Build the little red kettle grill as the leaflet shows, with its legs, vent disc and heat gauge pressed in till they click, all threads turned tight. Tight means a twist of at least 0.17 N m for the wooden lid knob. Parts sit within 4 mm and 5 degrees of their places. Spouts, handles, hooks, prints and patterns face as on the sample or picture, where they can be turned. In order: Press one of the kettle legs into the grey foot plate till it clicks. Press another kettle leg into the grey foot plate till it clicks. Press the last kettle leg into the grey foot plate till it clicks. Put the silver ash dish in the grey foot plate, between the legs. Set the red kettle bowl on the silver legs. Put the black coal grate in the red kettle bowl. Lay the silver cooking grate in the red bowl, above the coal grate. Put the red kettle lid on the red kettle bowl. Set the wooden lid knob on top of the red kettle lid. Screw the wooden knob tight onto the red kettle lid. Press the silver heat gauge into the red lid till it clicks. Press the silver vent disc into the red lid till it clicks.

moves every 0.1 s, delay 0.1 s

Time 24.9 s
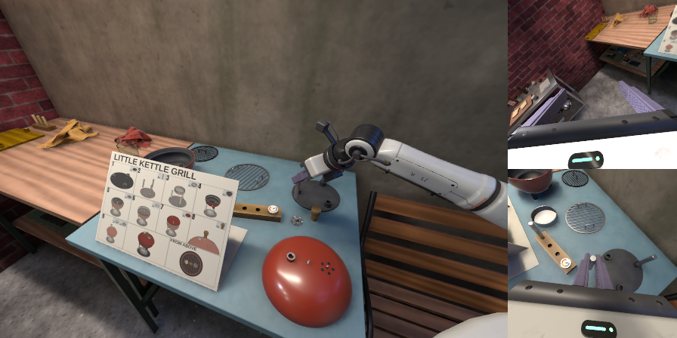C534 R541599387470577557589500546013e619555299 L368523201434550557575537555128e438469229 E473534

R552502504500511499500
R551502505500511499500
R551502505500512500500
R550502505500511500500
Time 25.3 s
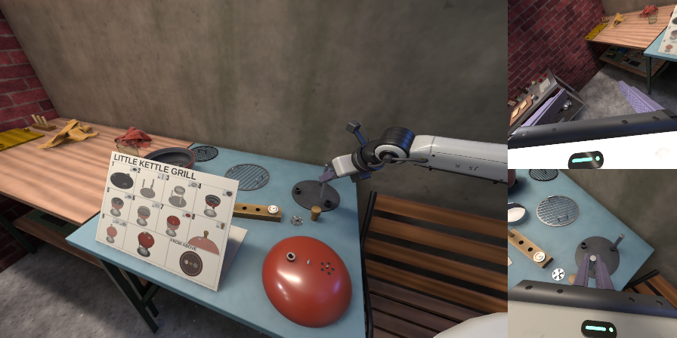C534 R564600389482577561596500529013e624528291 L368524201434550557575537555128e438469230 E473534

R541503503500509500500
R530505502500507499500
R516503501
hold
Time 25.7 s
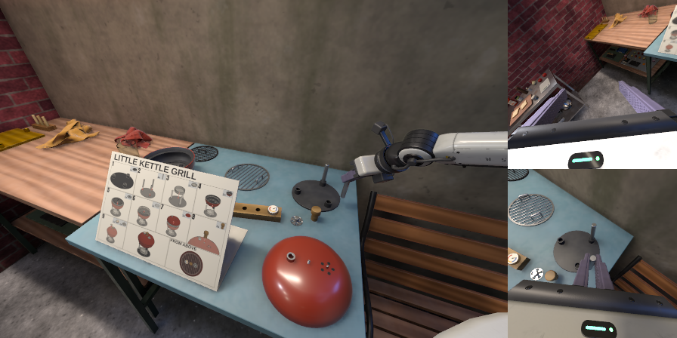C534 R580601390489577563598499517013e623520289 L368524201434550557575537555128e438469230 E473534

R500500500500500500500
hold
hold
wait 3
R486502500
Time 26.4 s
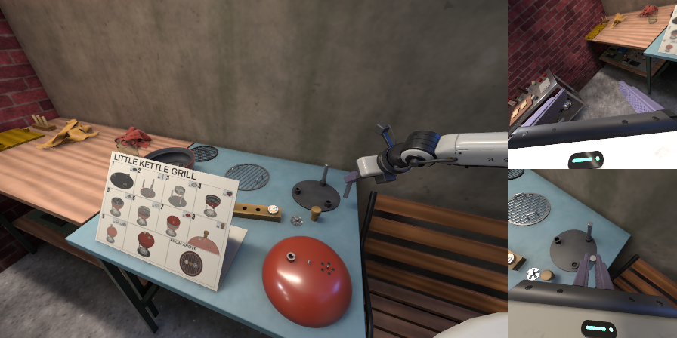C534 R580602390489577563598499517013e624521289 L368524201434550557575537555128e438469229 E473534

R472504500
R470505500
R476505500500500501500
R485507500
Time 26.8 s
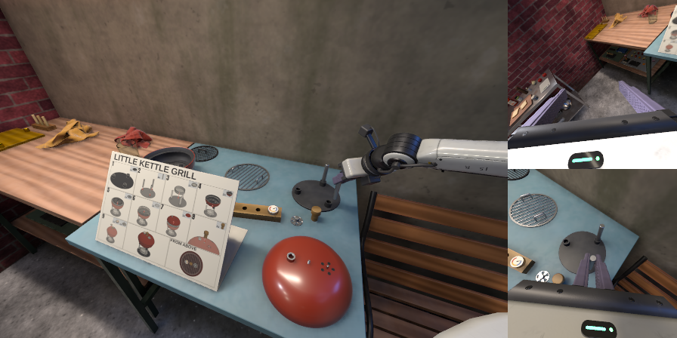C534 R569604390489577563599500517013e624534293 L368524201434550557575537555128e438469229 E473534

R493510500
R498512500
R500513499
R501512499
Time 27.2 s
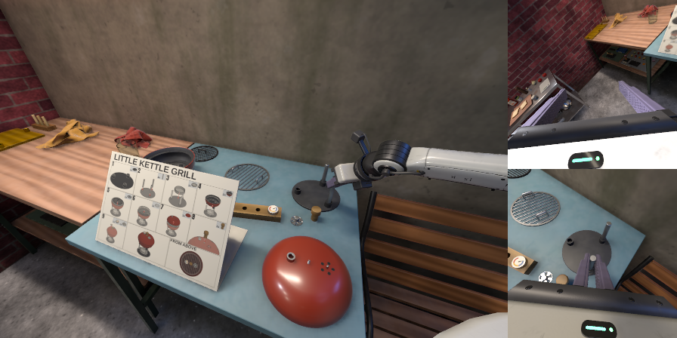C534 R567609390489577563598500517013e624538294 L368524201434550557575537555128e438469230 E473534

R501512500
R500507500
hold
hold
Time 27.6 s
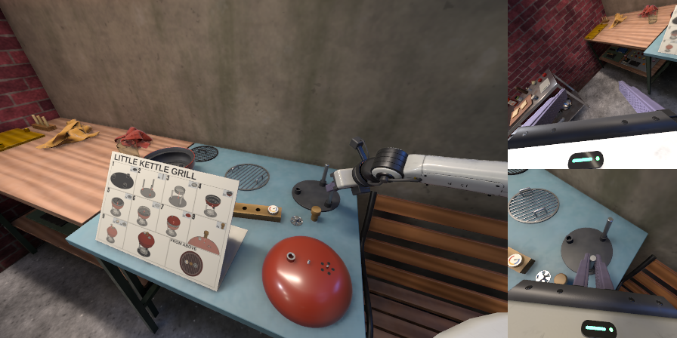C534 R567611390489576564598500517013e624540294 L368524201434550557575537555128e438469230 E473534

R500507500
R500511500
R501515500
R501520500
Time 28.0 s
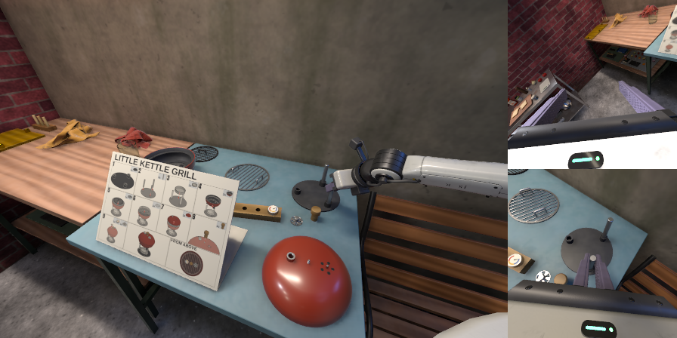C534 R567612391489576564598500517013e624541295 L368524201434550557575537555128e439469230 E473534

R501523500
R501527500
R501528500
hold
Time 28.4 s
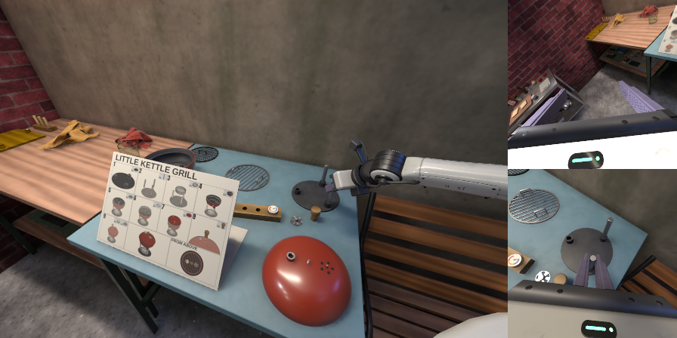C533 R567612392489575565598500517013e624542296 L368524201434549557575536555128e439469231 E473534

hold
R501520500
R501512500
R501504500
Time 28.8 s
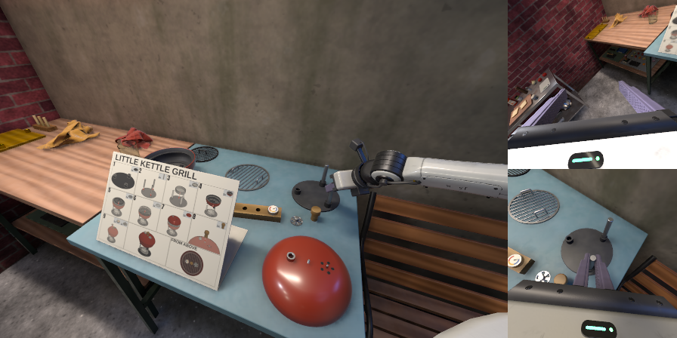C534 R567611391488575565598500517013e624540295 L368524201434550557575537555128e438469230 E473534

R501497500
R500495500
hold
hold
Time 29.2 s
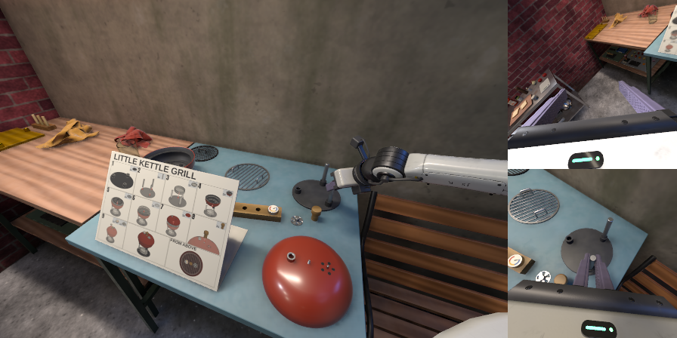C534 R567611390489576564598500517013e624540294 L368523201434550557575537555128e439469229 E473534

hold
R500500499
R501502499500500500513
R501503499
hold
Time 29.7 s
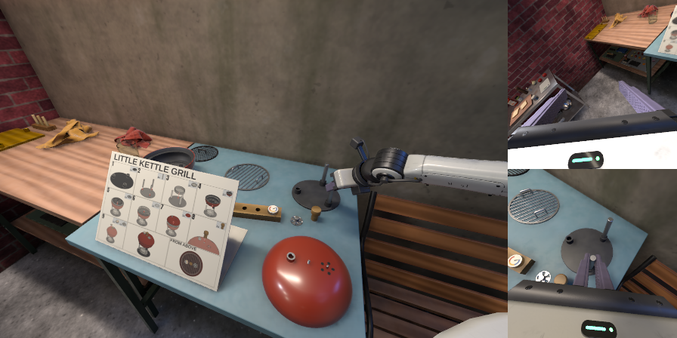C534 R567611391488576564598500517013e624539294 L368523201434550557575537555128e438469230 E473534

hold
hold
hold
hold
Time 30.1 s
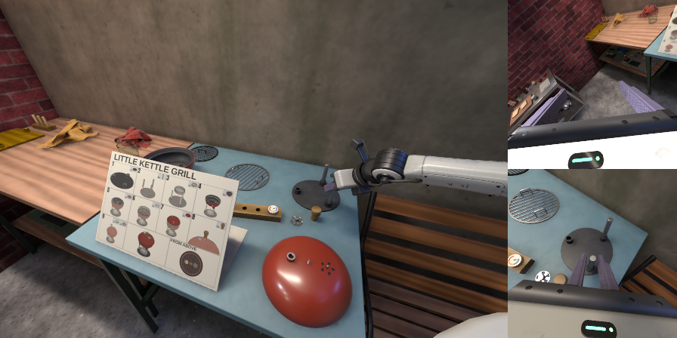C534 R567612390489576564598500517026e624540294 L368524201434550557575537555128e438469229 E473534

hold
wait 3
R501490490
R500479481500500500504
R490474484502497503500
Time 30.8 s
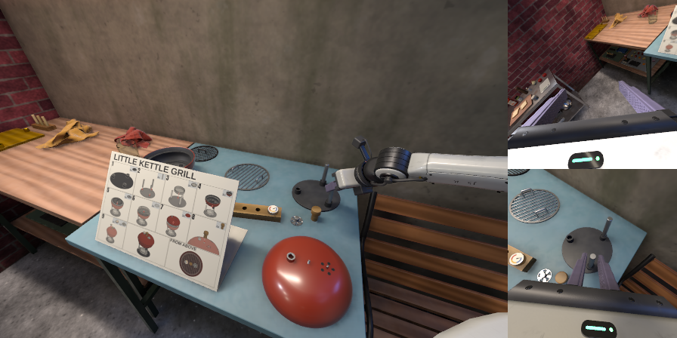C534 R567607386489576564598500517026e624530292 L368523201434550557575537555128e438469229 E473534

R476475493504495507500
R463484499507492509500
R453494501509490511500
R448498501509488511500
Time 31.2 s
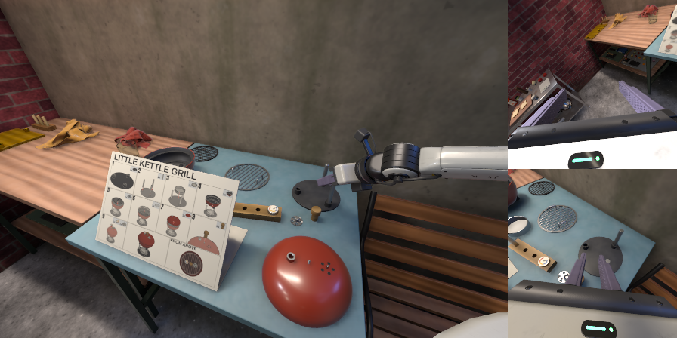C534 R552600385472567569595510529030e624530291 L368524201434550557575537555128e438469230 E473534

R447497501510487510500
R445496501510487509500
R444496500510486507500
R444495501509485504500
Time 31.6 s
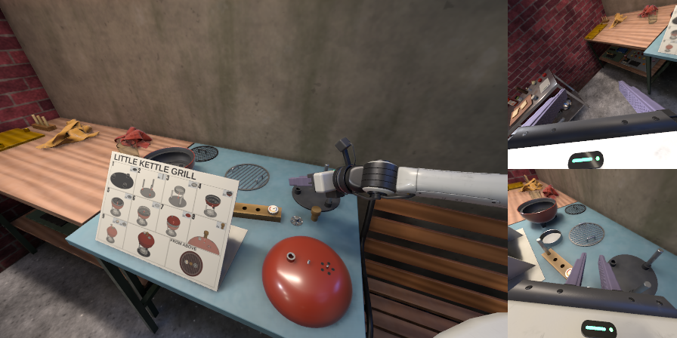C534 R528598385450552569585516549030e622549296 L368523201434550557575537555128e438469230 E473534

R444494500508484501500
R446493499506484498500
R450494498505484495500
R456494497502484492500
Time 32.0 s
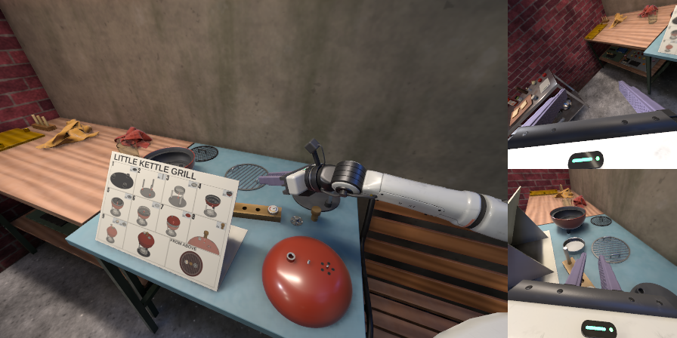C534 R504596385435547560571509570030e611565304 L368524201434550557575537555128e438469229 E473534

R463494497500485489500
R470494497498486488500e471498526
R475495496497487487500
R479494496496488487500
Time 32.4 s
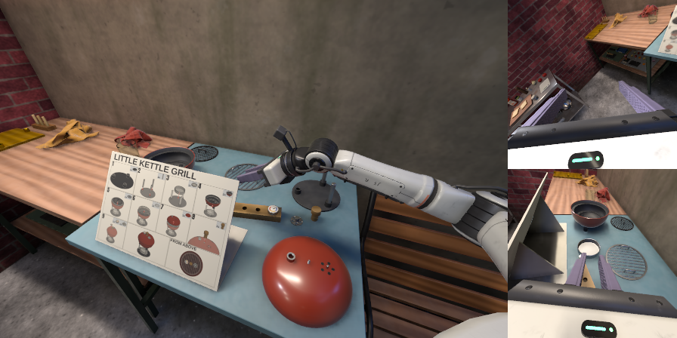C534 R490593383433560544555499584030e598565316 L368523201434550557575537555128e438469230 E473534

R482496497494488487500
R485502497493489486500
R488508496493490487500
R492515496494493489500
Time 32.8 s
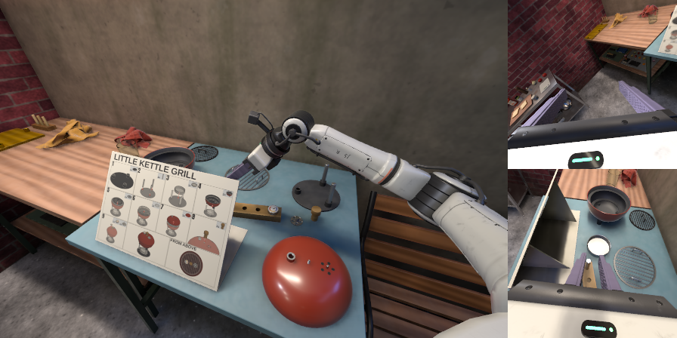C534 R483593382440575528541498591030e587563323 L368523201434550557575537555128e439469230 E473534

R496518498495495492500
R498512500498497496500
hold
R500501500
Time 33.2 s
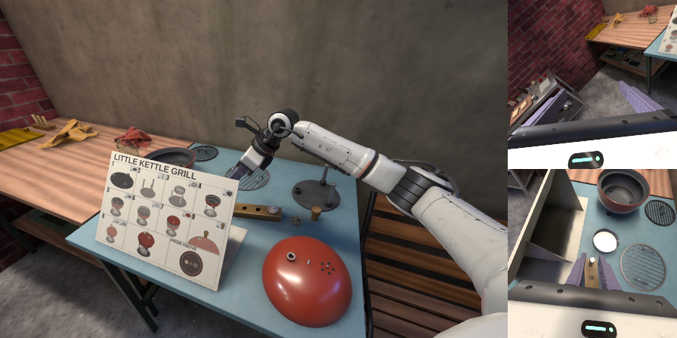C534 R481599381446582520534500594030e578562326 L368523201434550557575537555128e439469229 E473534

hold
R500500500
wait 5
R500500501
hold
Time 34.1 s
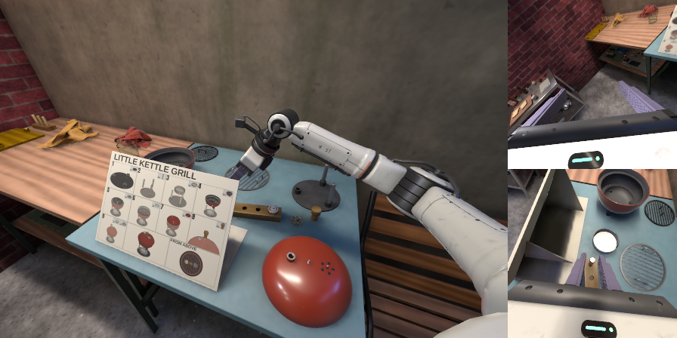C534 R481599381446582520535500594030e578562326 L368523201434550557575537555128e438469230 E473534

hold
hold
R499509501
R498519503
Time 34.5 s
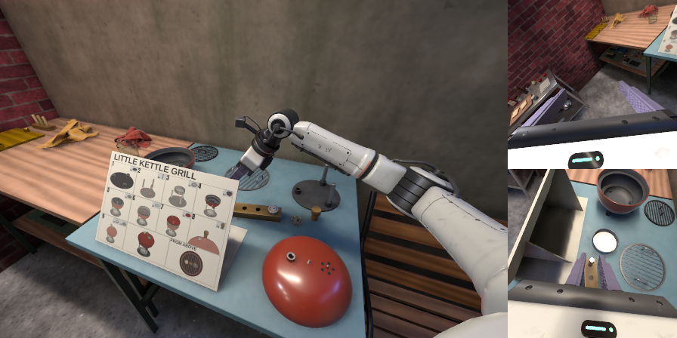C534 R481600382446582520535500594030e578562326 L368523201434550557575537555128e438469230 E473534

R497524503
R496522503
R496518501
R496513501
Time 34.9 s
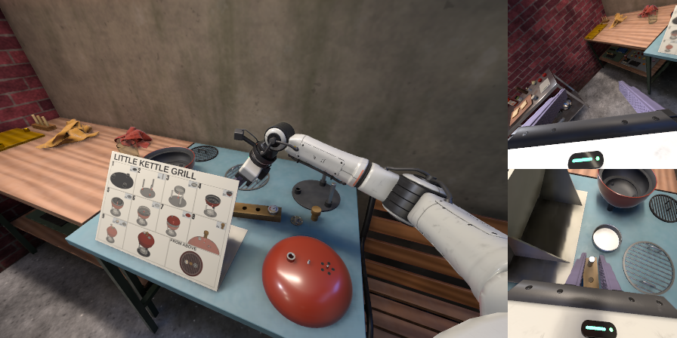C534 R480610383446582520535500594030e576566325 L368523201434550557575537555128e438469230 E473534

R498507501
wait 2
R501500500500500500470
hold
R500500500
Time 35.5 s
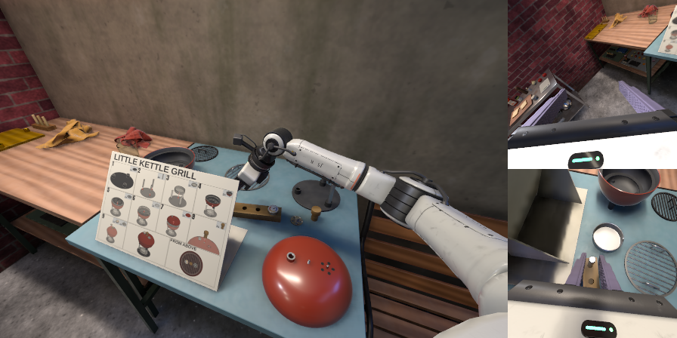C534 R479611383446582520535500594030e576567325 L368523201434550557575537555128e438469230 E473534

hold
hold
hold
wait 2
R500488500
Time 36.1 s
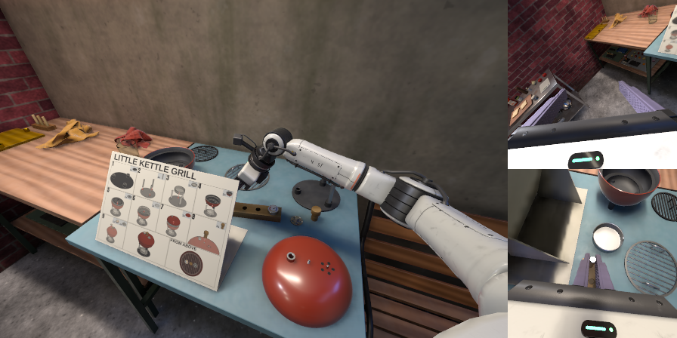C534 R479611383446582520535500594013e576567325 L368523201434550557575537555128e438469230 E473534

R502477500
R510474502500502500500
R521479503499505500500
R536486505499508500500
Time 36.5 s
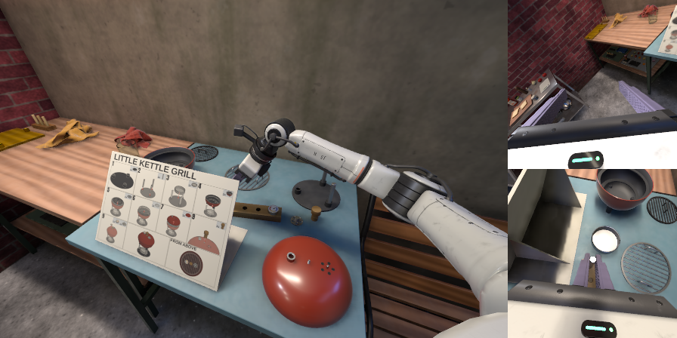C534 R482603383447582521537500593013e579563326 L368524201434550557575537555128e439469230 E473534

R548493508500510500500
R554497509500511500500
R555498508500511500500
R554499508500511500500
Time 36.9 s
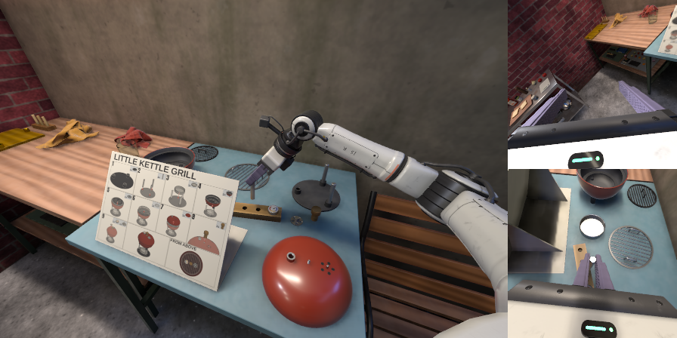C534 R501600386450582528549500587013e592561321 L368523201434550557575537555128e438469229 E473534

R554500508500511500500
R555501509500512500500
R554503509500512499500
R553504508500511499500
